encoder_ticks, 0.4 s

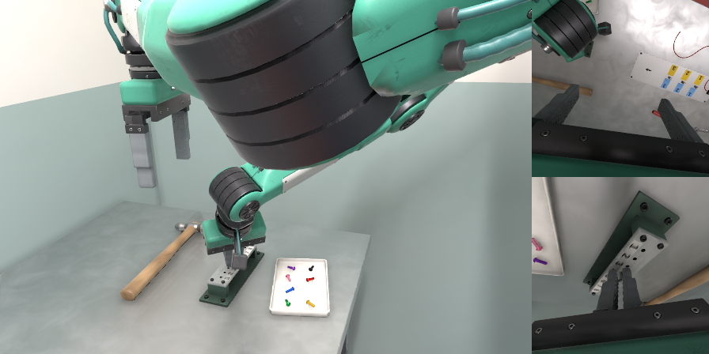R joints 39 15 -65 63 15 -85 108, 633 -193 54, 20 -43 -88, 87 49 -4, 7. L joints 65 8 -68 71 61 -98 56, 661 -6 321, 0 0 -100, 0 100 0, 110. Torso joints 892. Camera 406 511 505, 20 -92 -35, -98 -20 -3
2488,2218,1312,2767,2223,1085,3281,7,2790,2141,1276,2855,2737,936,2683,110,892

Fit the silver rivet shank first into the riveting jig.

2481,2247,1394,2767,2373,1134,3178,0,2790,2142,1276,2855,2737,935,2683,110,892
